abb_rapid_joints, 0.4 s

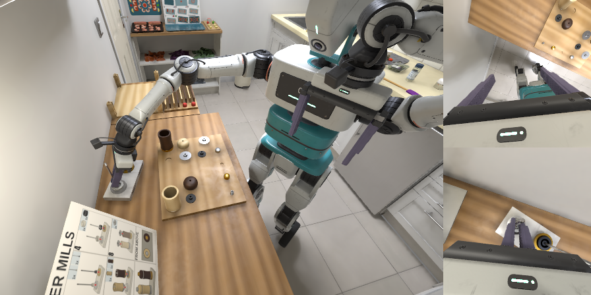R joints 93 33 -114 51 -93 54 44, 711 -381 63, 41 -16 -90, -36 -93 0, 11. L joints 145 34 -106 102 137 -98 65, 345 140 382, 0 0 -100, 0 -100 0, 128. Torso joints 393. Base. Camera 774 202 719, -53 -46 -71, -69 73 4
T_ROB_R: MoveAbsJ [92.5,33.4,-113.8,51.2,-92.7,53.8,44.3], vmax, fine, tool0;
T_ROB_R: g_MoveTo 11.0;
T_ROB_L: MoveAbsJ [145.0,34.4,-105.7,102.1,136.8,-98.2,64.7], vmax, fine, tool0;
T_ROB_L: g_MoveTo 128.0;
Set_torso [393.3];
Set_base [0.0,0.0,0.0];

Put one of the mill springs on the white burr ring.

T_ROB_R: MoveAbsJ [92.4,33.4,-113.9,51.3,-92.8,53.7,44.5], vmax, fine, tool0;
T_ROB_R: g_MoveTo 29.0;
Set_base [-0.1,0.0,0.0];
